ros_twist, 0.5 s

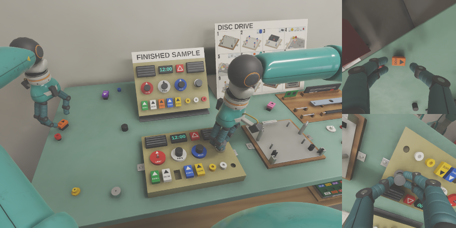R 415 -80 868, 1 1 -100, -50 86 0, 17, tips 0 -18 146, 12 17 146, -12 16 147. L 633 425 853, 1 0 -100, 84 -55 1, 46, tips 0 32 146, 12 -31 147, -12 -31 146. Base. Camera 69 153 1319, 73 -16 -67, -20 -98 1

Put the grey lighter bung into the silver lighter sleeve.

right_twist: {linear: {x: 0.000, y: 0.001, z: -0.012}, angular: {x: 0.02, y: -0.01, z: -0.01}}
right_gripper: {position: 0.002}
right_thumb: {thumb_x: 0.000, thumb_y: 0.000, thumb_z: 0.000}
right_index: {index_x: 0.000, index_y: 0.000, index_z: 0.000}
right_middle: {middle_x: 0.000, middle_y: 0.000, middle_z: 0.000}
left_twist: {linear: {x: -0.002, y: 0.000, z: -0.023}, angular: {x: 0.00, y: 0.02, z: -0.02}}
left_gripper: {position: 0.047}
left_thumb: {thumb_x: 0.000, thumb_y: 0.000, thumb_z: 0.000}
left_index: {index_x: 0.000, index_y: 0.000, index_z: 0.000}
left_middle: {middle_x: 0.000, middle_y: 0.000, middle_z: 0.000}
cmd_vel: {linear: {x: 0.000, y: 0.000}, angular: {z: 0.000}}
